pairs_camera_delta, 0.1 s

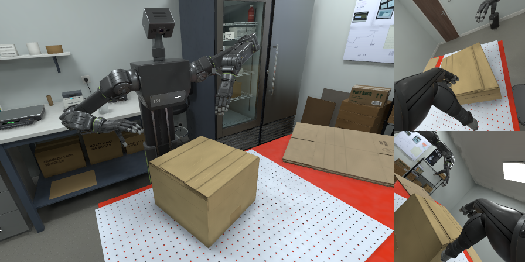R -253 25 826, 67 70 25, 74 -58 -34, 81, tips 12 -11 103, 18 89 104, 3 90 105, -11 91 103, -23 88 86. L 106 -105 935, 0 83 56, 35 -52 78, 81, tips 13 10 103, 18 -89 104, 3 -90 105, -11 -90 102, -24 -88 86. Camera 672, -4 -91 -42

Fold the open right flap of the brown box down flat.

done
